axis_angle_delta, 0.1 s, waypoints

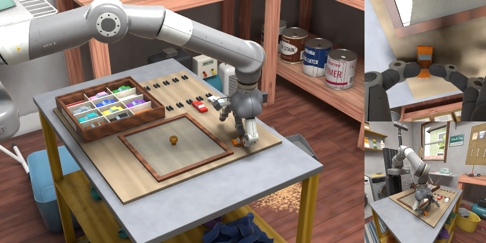R 775 -252 35, 2 7 -100, 28 96 8, 13, tips 0 -20 158, 30 113 167, 0 16 160, -30 112 167. Base. Camera -33 -1313 914, 42 74 -52, 86 -51 -4

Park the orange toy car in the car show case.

position: -0.1 0.1 2.1; rotation: -0.92 0.18 0.35 0.5; gripper: 0.0; thumb: 0.0 0.2 -0.1; index: 0.0 -0.3 0.2; middle: 0.0 -0.5 -0.2; ring: 0.0 -0.4 0.3
base: 0.0 0.0 0.0
